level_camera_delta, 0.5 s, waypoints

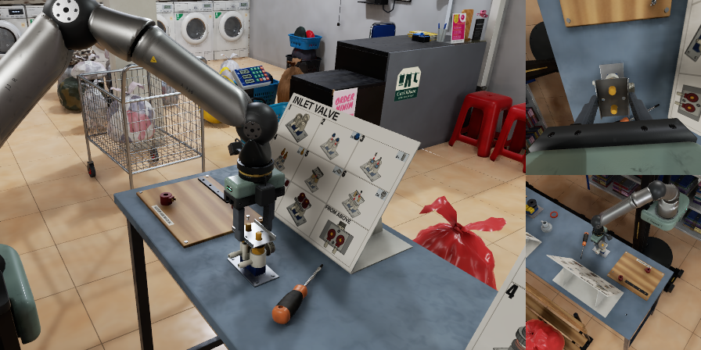R -4 495 793, 0 100 0, 83 0 56, 56. Base. Camera 582, 1 43 90, 100 -3 0

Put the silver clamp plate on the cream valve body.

R499513501500500500490 B500500500
